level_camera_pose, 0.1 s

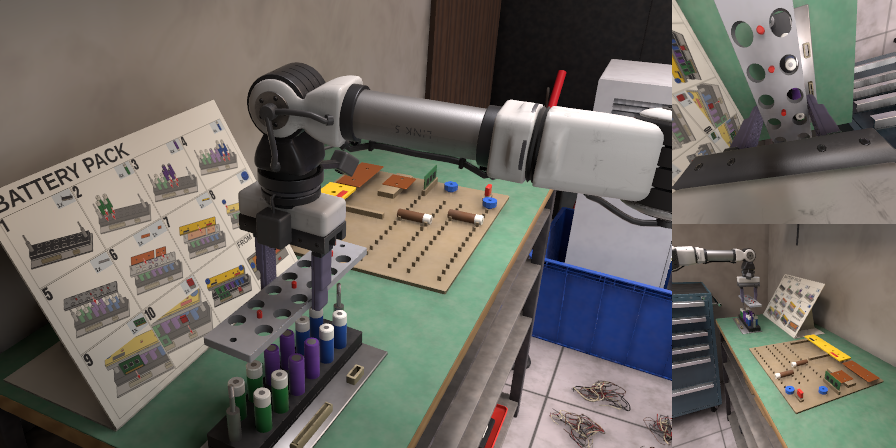R -48 409 639, -1 100 1, 87 1 -50, 59. Base. Camera 557, 0 45 89, 100 0 0
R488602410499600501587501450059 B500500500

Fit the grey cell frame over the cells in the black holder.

R487606408499600501587501450050
